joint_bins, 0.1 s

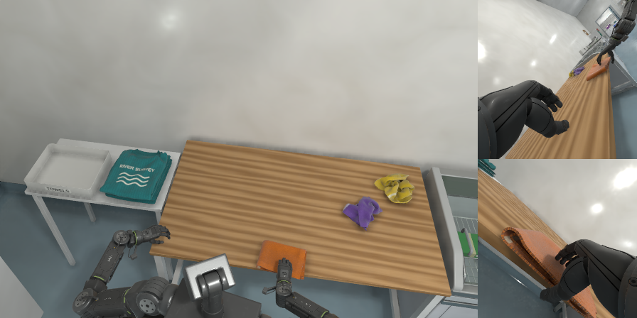R joints 42 51 -86 111 -28 -52 97, 519 -155 17, 49 9 -87, 85 16 50, 58, tips 13 4 105, 17 75 105, 3 75 105, -11 75 102, -24 77 91. L joints -24 54 22 99 -54 53 102, 436 366 125, 39 -42 -82, -56 60 -58, 24, tips 12 -21 104, 18 -58 105, 3 -58 105, -11 -58 102, -23 -60 92. Torso joints 738. Base. Camera -393 -199 1651, 67 19 -72, 31 -95 3

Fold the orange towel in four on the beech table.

127 127 128 126 127 129 129 184 128 128 128 128 128 128 128 128 128 128 128 128 128 128 128 128 128 128 128 128 128 128 77 128 128 128 128 128 128 128 128 128 128 128 128 128 128 128 128 128 128 128
